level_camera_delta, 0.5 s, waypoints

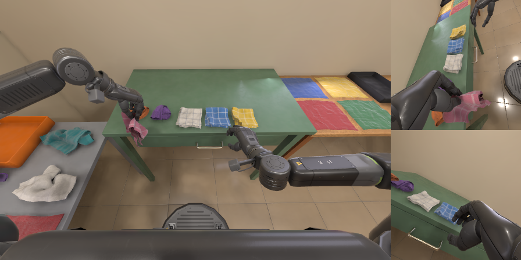R 144 469 307, -25 85 45, -1 -47 88, 30, tips 15 25 124, 21 69 126, 4 70 125, -13 70 122, -28 72 109. L -226 379 347, -14 99 -10, -81 -17 -57, 0, tips 13 -40 125, 23 -50 126, 5 -53 126, -13 -47 121, -28 -48 109. Base. Head 0 52. Camera 1417, 0 80 60, 100 0 0

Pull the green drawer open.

R501501501500500500501t500500500i500500500m500500500r500500500l500500500 L501500501500500500500t506468485i496518492m500510495r500500501l500500500 B500500500
